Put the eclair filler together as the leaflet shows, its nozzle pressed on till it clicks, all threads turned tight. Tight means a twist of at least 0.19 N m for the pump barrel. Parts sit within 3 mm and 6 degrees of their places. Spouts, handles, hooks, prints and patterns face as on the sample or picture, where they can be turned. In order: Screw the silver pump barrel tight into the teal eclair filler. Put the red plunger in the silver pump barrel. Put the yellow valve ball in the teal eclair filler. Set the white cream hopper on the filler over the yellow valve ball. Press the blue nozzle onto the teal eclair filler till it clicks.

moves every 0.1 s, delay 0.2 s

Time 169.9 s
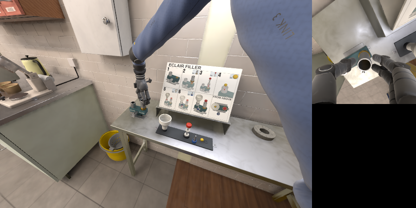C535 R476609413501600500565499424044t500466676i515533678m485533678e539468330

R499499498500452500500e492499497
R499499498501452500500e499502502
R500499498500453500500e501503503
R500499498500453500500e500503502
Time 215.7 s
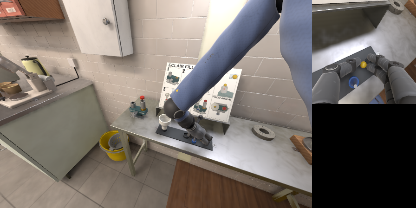C535 R572637353558579520556479420015t500481676i515518678m485518678e578477338

Ri500495500m500501500
Ri500495500
Ri500495500
Rt500502499i500499499m500499499
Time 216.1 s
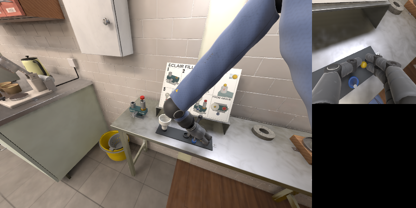C535 R572637353558579519556478420011t500482677i515512678m485518678e578477338

Rt500505498i500498498m500497499
Rt500508497i500497497m500494498
hold
Rt500506498i500498499
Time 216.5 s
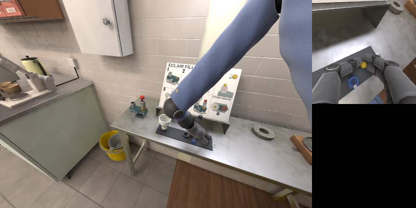C535 R572637353558579520556478420009t500483676i515509677m485518677e578477338

hold
hold
R499493499e500494495
R498484500
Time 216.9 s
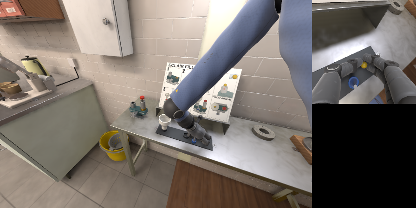C535 R572637353558579520556478420005t500485675i515506675m485518677e578477338

R494470502500498501500t500503499i500501501
R489461505498495502500t500501500i500502501m500495498
R481462512495491503500t500500501i500503502m500496499
R473469518493487504500t500501500i500502501m500495499e514479477
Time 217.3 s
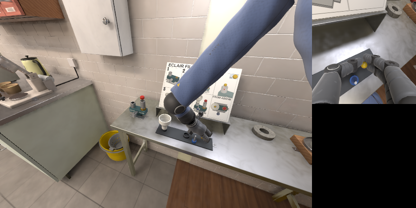C535 R570628354557580521558479421005t500485675i515506676m485519678e579471333

R467472522493484505500t500503499i500501500e512483480
R465471523493483506500t500504498i500499499e514485481
R466471523494483506500t500505498i500498499m500494498
R466471523495483505500t500505498
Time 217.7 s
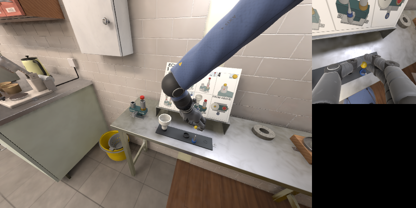C535 R561616361549584523571476434007t500483676i515508677m485518678e584461322

R466472522495482505500t500505498i500498499m500493497
R466471523495481505500t500506498i500498500e526506498
R466471523496481506500m500492498e527510501
R467472523497482506500i500499500
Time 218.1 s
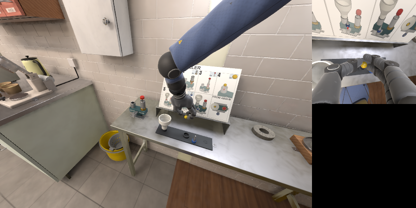C535 R544603372535590526589477460006t500484676i515506676m485518678e589456316

R466472522498482505500
R464471522499481504500t500504499
R465471522499481504500m500491497
R466471523500481505500t500505498i500499500e504499496
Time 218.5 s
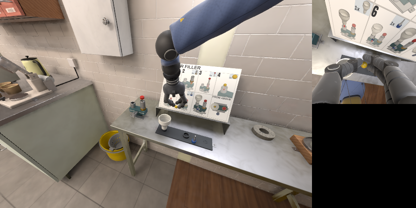C535 R529592382520594529598483487004t500485676i515505676m485518678e596457315

R466472523500481505500t500506498e503499497
R466473523501481505500e501500500
R465476522502481504500e501502503
R465480521503481504500e500505505
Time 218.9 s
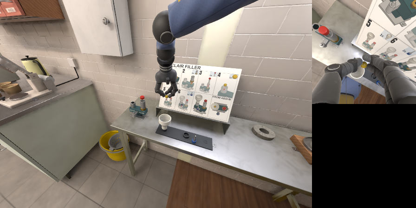C535 R515580392506595532598489515004t500485676i515504676m485518678e596455313

R465487520503481504500
R465492520504481504500
R465499519505482504500
R464505518505482504500
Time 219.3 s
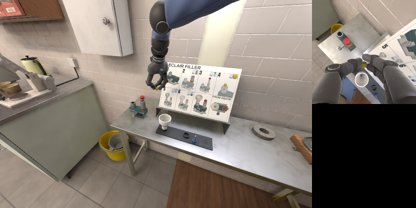C535 R500573402492594534591493541004t500485676i515504676m485518678e594456314

R464512516506482504500e496516519
R463518516507481504500
R462524514507482503500
R463530514508482503500
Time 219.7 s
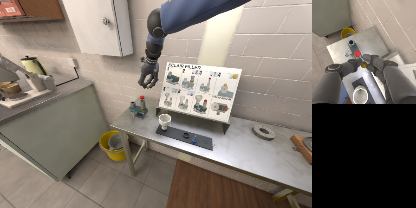C535 R484576410478590537577493564004t500485676i515504676m485518678e591461321

R463536513508483503500
R464540512509484504500
R465541511509484504500e490533528
R468539509509485503500e488532525
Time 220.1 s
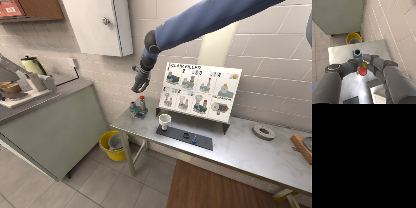C535 R468589416465585538558488580004t500485676i515504676m485518678e587471331

R474533506507489502500
R484528504505494502500i500499500m500490497
R492522501503497501500
R497516499t500505498i500501500m500491496
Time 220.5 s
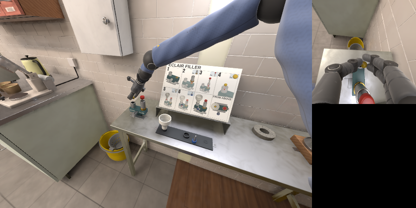C535 R456604420455580540543480588004t500485676i515504676m485518678e582482340

R498508498t500502499i500502501m500493497
Ri500503501m500494498
R499500499
hold
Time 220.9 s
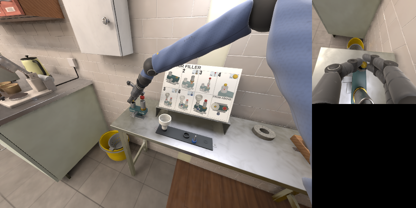C535 R455610420454579541541479589005t500484676i515505676m485517678e580487344

Rt500503499
hold
R499500499
R498502498
R498503498
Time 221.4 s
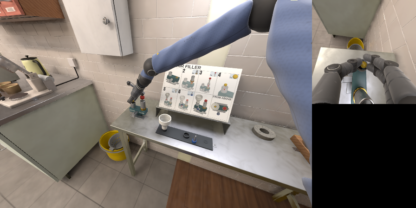C535 R455610420454579541541479589006t500484677i515506677m485517678e580487344

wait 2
Rm500496498
Rt500501500m500498500
Rt500499500i500501500m500501500
Rt500497500i500503500m500502500
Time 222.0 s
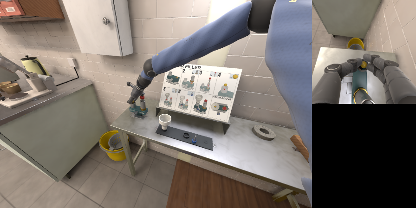C535 R455611420454579541541479589006t500484676i515506677m485518678e580488344

Rt500496500i500504500m500503500
Rt500494500i500505500m500504499
Rt500492501i500511501m500505500
Rt500496500i500511501m500502499
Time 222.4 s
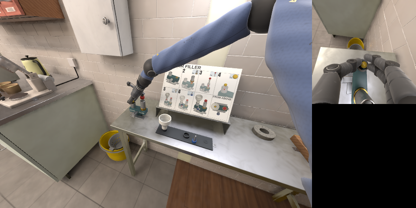C535 R455611420454579541541479589010t500482676i515509677m485521679e580488344

Rt500499500m500499500
hold
hold
hold
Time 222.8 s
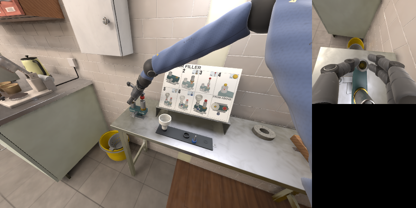C535 R455611420454579540541479589022t500477676i515520678m485523678e580488344

Ri500501500
hold
hold
R499495499
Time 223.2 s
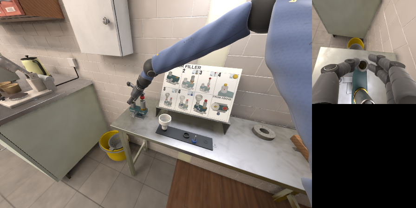C535 R455611420454579541541479589022t500477676i515521678m485522678e580488344

R500490498t500496500i500505500m500504500
R505482497500500501500t500487500i500513500m500513500
R510476495t500479500i500521500m500521500
R518471492499500502500t500474500i500526500m500526500
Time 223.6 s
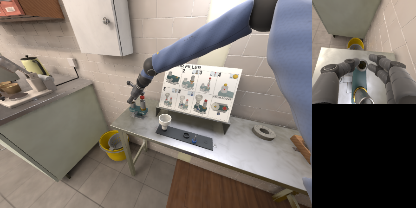C535 R455609420454579541541479589023t500477676i515522678m485522678e581487343

R522470489499501503500t500475500i500526500m500526500
R526470487499501503500e534487482
R527472485499501503500e535488480
R529476483499501503500e538492480
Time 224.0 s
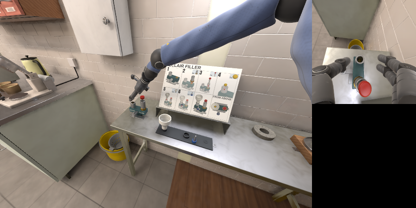C535 R464597417451577541543481588082t500447677i515551678m485551679e591482338

R530480482499501503500e541496480
R532484480499500504500t500499500e543499479
R532488478499500504500e544502479
R532493476499501504500e544506479
